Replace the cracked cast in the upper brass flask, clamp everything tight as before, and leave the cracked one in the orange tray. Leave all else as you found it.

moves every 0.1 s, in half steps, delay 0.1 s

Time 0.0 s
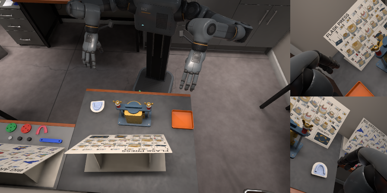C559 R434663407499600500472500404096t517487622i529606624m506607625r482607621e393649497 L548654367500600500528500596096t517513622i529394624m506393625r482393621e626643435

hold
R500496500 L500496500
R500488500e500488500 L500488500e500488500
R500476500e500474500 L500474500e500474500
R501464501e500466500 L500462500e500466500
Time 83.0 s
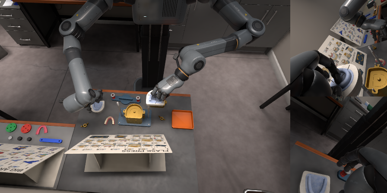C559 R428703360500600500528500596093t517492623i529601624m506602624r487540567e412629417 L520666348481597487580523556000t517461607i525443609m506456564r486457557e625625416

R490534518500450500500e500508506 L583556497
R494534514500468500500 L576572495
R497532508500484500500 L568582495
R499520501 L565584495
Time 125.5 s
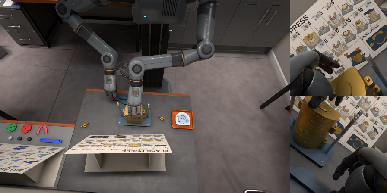C559 R453710379500600497494497400011t517528623i525565625m506544575r487540566e395630464 L484691349500600500506500600096t516513622i529394623m506393625r482394621e572647405

hold
L500496500
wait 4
L499500499
hold
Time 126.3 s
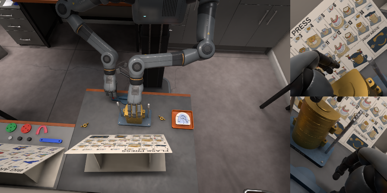C559 R453710379500600497494497400011t517528623i525565625m506544575r487540566e395630464 L485689349500600500506500600096t516513622i529394623m506393625r482393621e572646404

hold
L500500500
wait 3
Lt500498501i500502501m500502500r500503500
hold
hold
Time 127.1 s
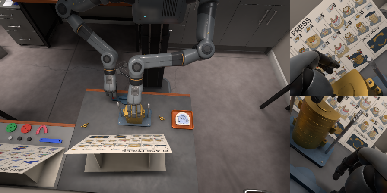C559 R453710379500600497494497400011t517528623i525565625m506544575r487540566e395630464 L484689349500600500506500600096t516512622i529395624m506394625r482395621e572646404

hold
Ri500501500
Rt500495501i501507502m500500505
Rt500482502i502520502m500504522
Rt500472501i503533500m500527542
Rt501469499i503533497m500551544
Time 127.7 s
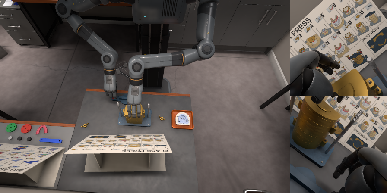C559 R453710379500600497494497400019t517522624i526573627m506544582r487540566e395630464 L484689349500600500506500600096t517511623i529396624m506395625r482396621e572646404

Rt501476497m500558527
Rt500485497i501510497m500536508
Rm500519500
hold
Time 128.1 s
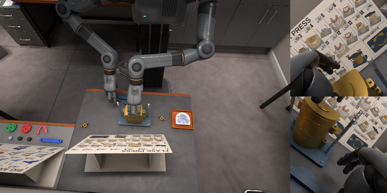C559 R453710379500600497494497400096t517491623i529605624m506600625r487540566e395630464 L484689349500600500506500600096t517511623i529396624m506395625r482396621e572646404

Rm500505500
Rt500503501i499492502m500497500
R504500501t500508502i499486502m500490500
R510502502t500511501i498484501m500489499
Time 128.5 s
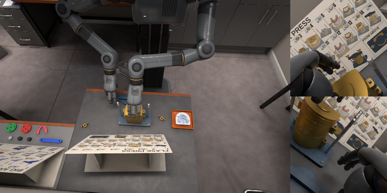C559 R453710379500600497494497400096t517488622i529605624m506606625r487540566e395630464 L484689349500600500506500600096t517511623i529396624m506395625r482396621e572646404

R511500500t500511501i499488500m500489500
R513500499t500511500i499490500m500489500
R518500499t500511500i499489500m500488500
R523500500t500511500i499489500m500488500
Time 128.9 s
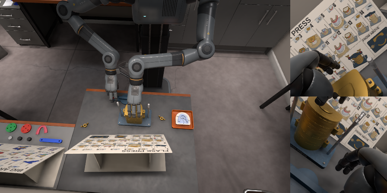C559 R456710379500600497494497400072t517501624i527587625m506592625r487540566e395632463 L484689349500600500506500600096t517511623i529396624m506395625r482396621e572646404

R528500500t500511500i500495500m500488500
R528500500t500510500i500495500m500495500
R527502499m500495500
R524502499t500502500m500497500
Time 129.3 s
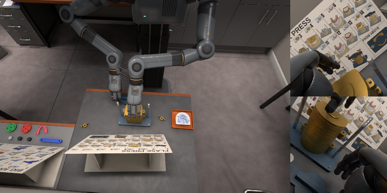C559 R462711379499600497494497400046t517515624i526577625m506578625r487540566e398638461 L484689349500600500506500600096t517511623i529396624m506395625r482396621e572646404

R523504500t500499500m500499500
R521504499t500504499i500497499m500497499
R518504499t500502500i500500499m500499500
R517506500t500503500i500499500m500498500
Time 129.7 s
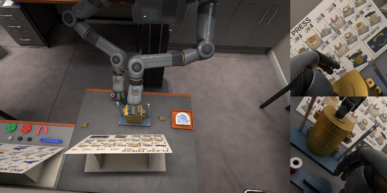C559 R466711379500600497494497400042t517517624i526575625m506576625r487540566e400641460 L484689349500600500506500600096t517511623i529396624m506395625r482396621e572646404

R510508502t499500500i500502500m500500501
R506510500
R503510500t500499500i500501500m500501500
R503508500
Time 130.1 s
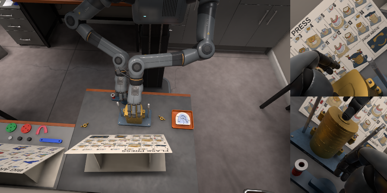C559 R468713379499600497493497400039t517519624i526575624m506575625r487540566e402644460 L484689349500600500506500600096t517511623i529396624m506395625r482396621e572646404

hold
R500502500
hold
hold
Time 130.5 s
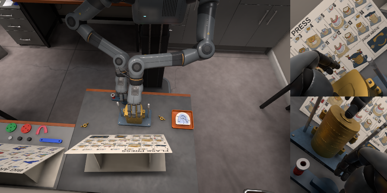C559 R469714379500600497494497400041t517518624i526575624m506576625r487540566e402645460 L484689349500600500506500600096t517511623i529396624m506395625r482396621e572646404

hold
hold
R500500500
R500502500
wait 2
Rt500501500m500499500
R500502500501504499500t500505500i500496500m500495500
R500506500501506499500e503504494
